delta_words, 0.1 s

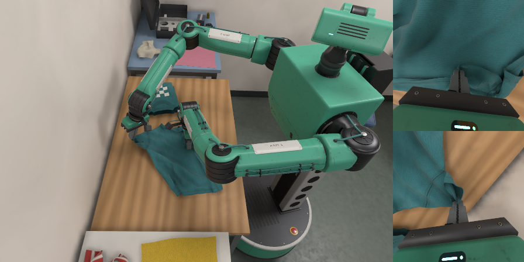R -240 924 747, -26 96 -6, -66 -22 -72, 3. L 15 980 742, 2 99 -15, -14 15 98, 2. Base. Camera 999, 4 76 65, 100 -5 0

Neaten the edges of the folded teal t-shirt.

R right 0 tipaway 0 close 2 L up 1 tipaway 0 close 1 B500500500
